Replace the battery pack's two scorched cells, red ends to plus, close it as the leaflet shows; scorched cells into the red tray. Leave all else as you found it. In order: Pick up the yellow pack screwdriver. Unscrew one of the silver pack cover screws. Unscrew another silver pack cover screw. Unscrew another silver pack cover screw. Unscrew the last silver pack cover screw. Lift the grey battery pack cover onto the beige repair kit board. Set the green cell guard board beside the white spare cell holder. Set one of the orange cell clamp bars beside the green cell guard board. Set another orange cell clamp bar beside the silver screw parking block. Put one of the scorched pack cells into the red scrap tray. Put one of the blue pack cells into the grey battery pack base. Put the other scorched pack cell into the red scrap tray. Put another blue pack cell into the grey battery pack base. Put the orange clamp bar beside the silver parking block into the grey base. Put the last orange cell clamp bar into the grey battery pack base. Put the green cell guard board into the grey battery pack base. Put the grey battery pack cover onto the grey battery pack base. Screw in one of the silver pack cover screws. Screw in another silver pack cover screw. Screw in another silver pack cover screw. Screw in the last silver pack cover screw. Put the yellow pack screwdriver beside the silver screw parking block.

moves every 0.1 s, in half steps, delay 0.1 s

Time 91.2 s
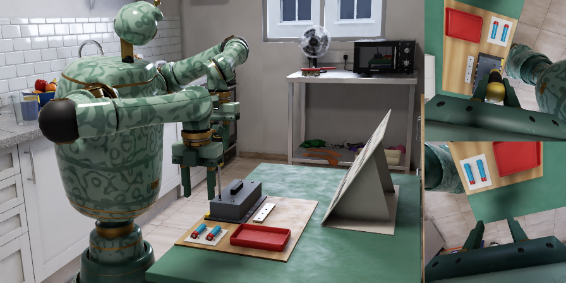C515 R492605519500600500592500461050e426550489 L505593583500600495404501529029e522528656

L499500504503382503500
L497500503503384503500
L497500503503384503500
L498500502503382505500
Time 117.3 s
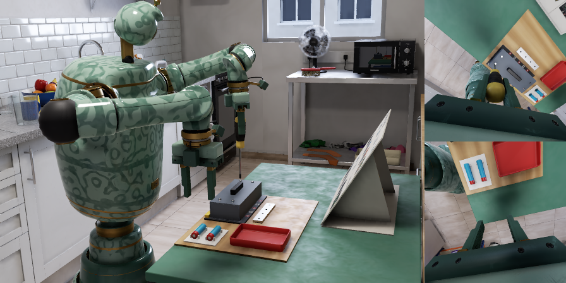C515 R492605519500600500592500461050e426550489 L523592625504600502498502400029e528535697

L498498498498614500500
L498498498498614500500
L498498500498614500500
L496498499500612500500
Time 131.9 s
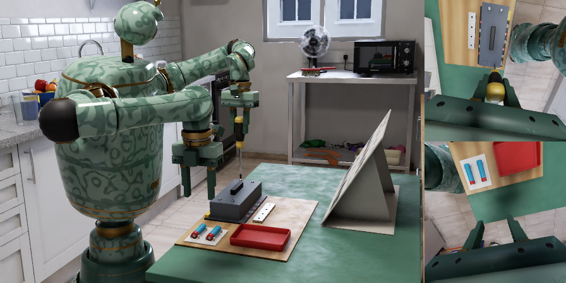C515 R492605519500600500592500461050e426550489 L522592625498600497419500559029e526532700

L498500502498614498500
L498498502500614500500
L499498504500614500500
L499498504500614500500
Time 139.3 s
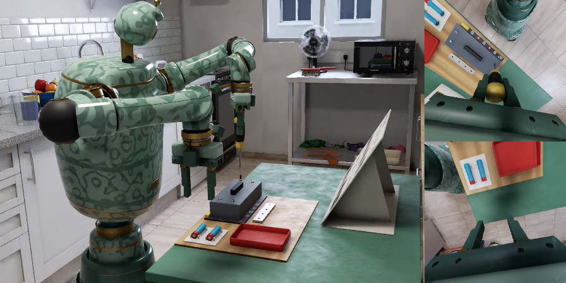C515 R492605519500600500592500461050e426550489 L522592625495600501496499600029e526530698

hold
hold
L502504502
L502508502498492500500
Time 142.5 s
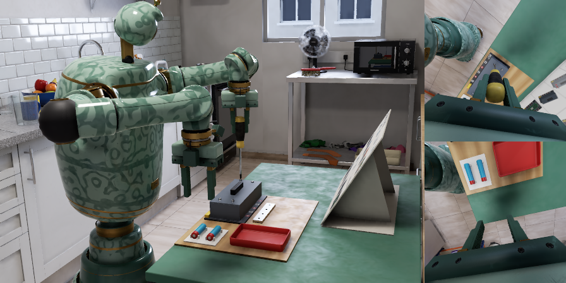C515 R492605519500600500592500461050e426550489 L523591626501600505599499488029e530546696

L502498498498616498500
L500498498498616498500
L500498498498616498500
L500498498498616498500
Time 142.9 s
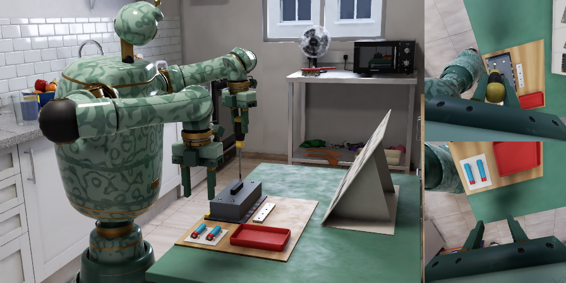C515 R492605519500600500592500461050e426550489 L523591626505600502554499416029e529541697

L500498498498616498500
L501496496498616498500
L498498498498616498500
L497498497498616498500
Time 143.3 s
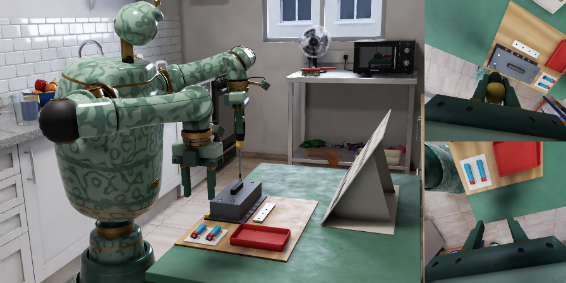C515 R492605519500600500592500461050e426550489 L523591625505600498468499405029e528538699

L497498497498616498500
L497498497498616498500
L496498499498616498500
L498498500498616498500
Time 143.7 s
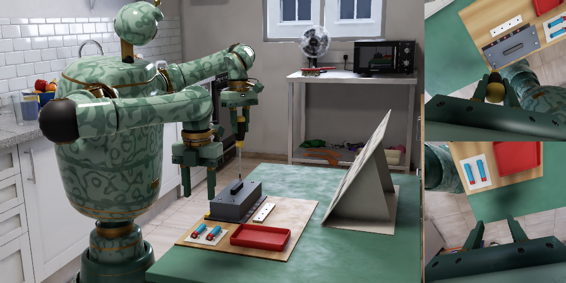C515 R492605519500600500592500461050e426550489 L523591625502600495406500465029e527536701

L496498499498616498500
L496498501500618498500e495482493
L496498501500618498500
L496498501498616498500
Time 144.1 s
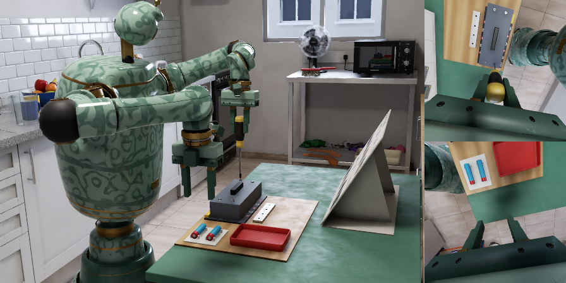C515 R492605519500600500592500461050e426550489 L522591625497600496414500551029e526533700

L497498503498616498500
L499500504498616498500
L497500503500598498500
L498498502500554500500
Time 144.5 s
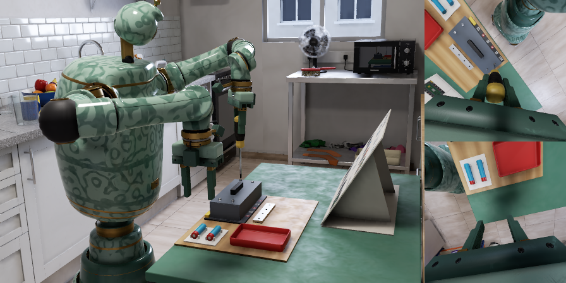C515 R492605519500600500592500461050e426550489 L522591625495600499483500599029e526531699

L500498500500516500500
hold
hold
L498500500
L498504502
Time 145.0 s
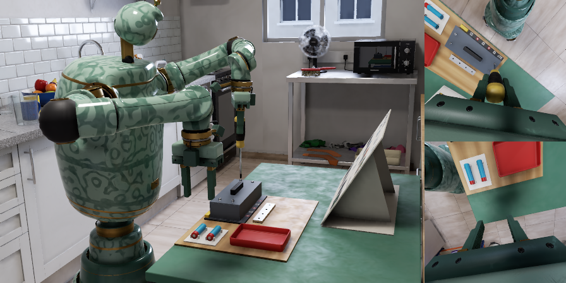C515 R492605519500600500592500461050e426550489 L522591626495600501498499600029e526530698

L500508502
L500508500500470500500
L500504498502422500500
L502500498502392502500
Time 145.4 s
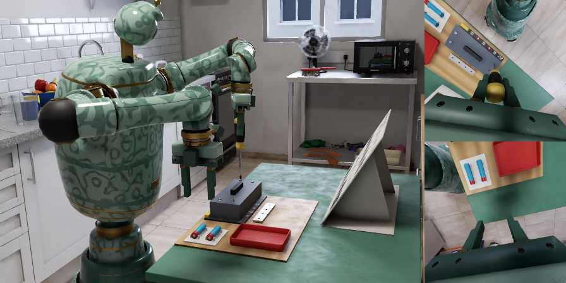C515 R492605519500600500592500461050e426550489 L522593625495600500488500599029e526531699

L503500503502384502500
L502500502502384500500
L502500502504384501500
L502500502503384503500
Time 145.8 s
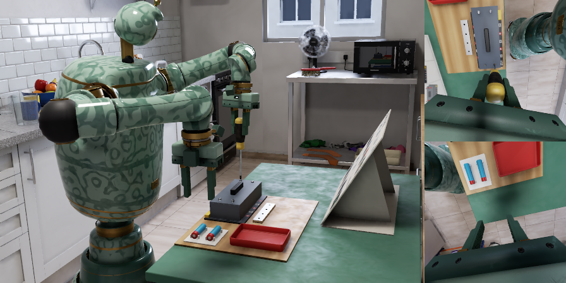C515 R492605519500600500592500461050e426550489 L522593625497600495418500557029e526534701

L501500504503384503500
L499500504503382503500
L499500504503382503500
L499502504503384505500
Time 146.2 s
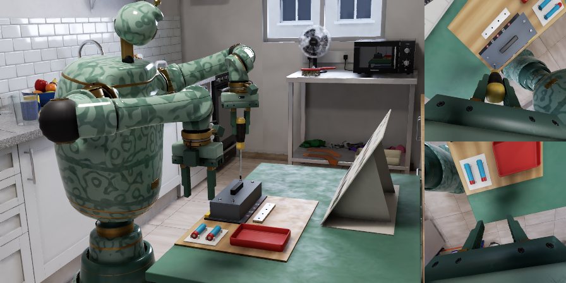C515 R492605519500600500592500461050e426550489 L523593625502600494404500472029e527537702

L499502504503384505500
L497502503503384505500
L497502503503384505500
L497502503501384504500
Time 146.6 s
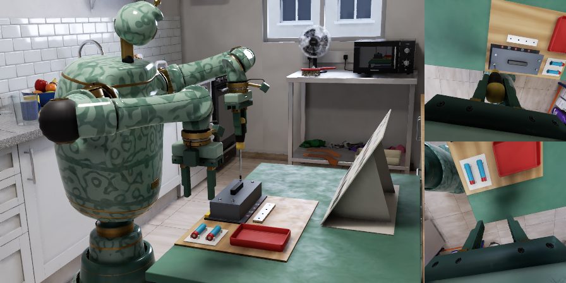C515 R492605519500600500592500461050e426550489 L523593625506600497461499408029e528539700

L498502502501384504500
L498502502501382504500
L498502502501382504500
L498502502499384504500
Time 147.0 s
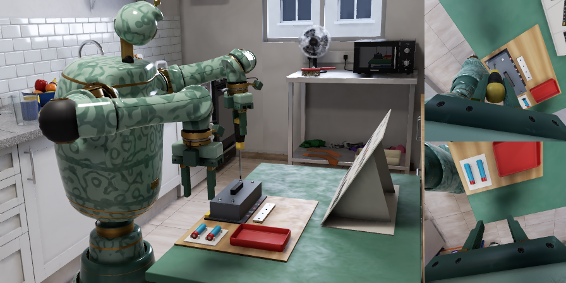C515 R492605519500600500592500461050e426550489 L523592626506600502548499412029e529542697

L498502502500384502500
L498502502500384502500
L498502502500384502500
L500498502500414502500
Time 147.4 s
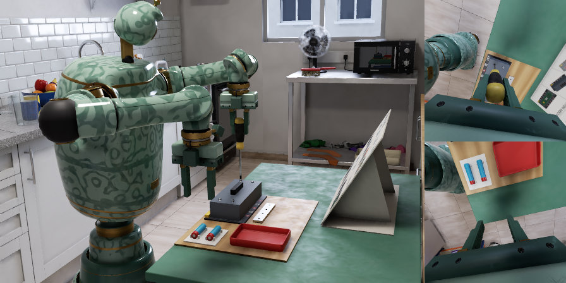C515 R492605519500600500592500461050e426550489 L523592626502600505598499482029e530547696

L500494502500462500500
L500490502500496500500
L500490500500544498500
L502494500500592498500
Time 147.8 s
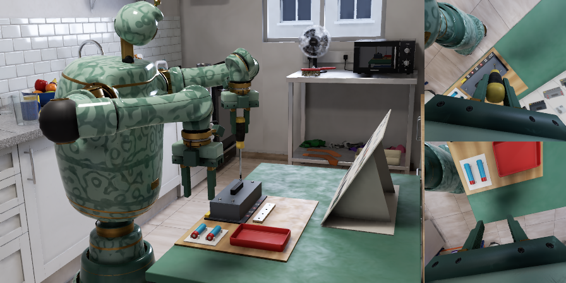C515 R492605519500600500592500461050e426550489 L522592626499600504598500519029e531549696

L502498498498612498500
L502498498498616498500
L500498498498616498500
L500498498498616498500
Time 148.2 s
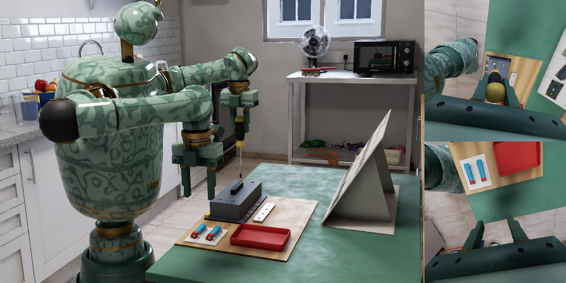C515 R492605519500600500592500461050e426550489 L523591626504600504583499445029e530543697

L500498498498616498500
L500498498498616498500
L498498498498616498500
L499498496498616498500
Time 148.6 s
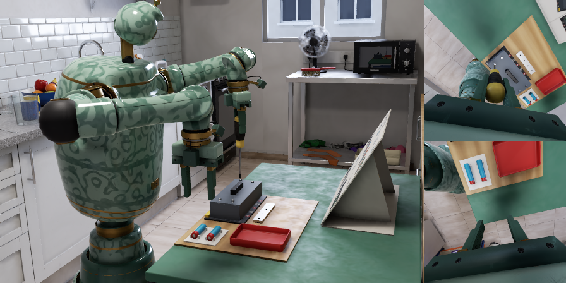C515 R492605519500600500592500461050e426550489 L523591626505600500510499400029e528540699

L498498498498616500500
L498498498498616500500e494486507
L497498497498616498500
L496498499498616498500
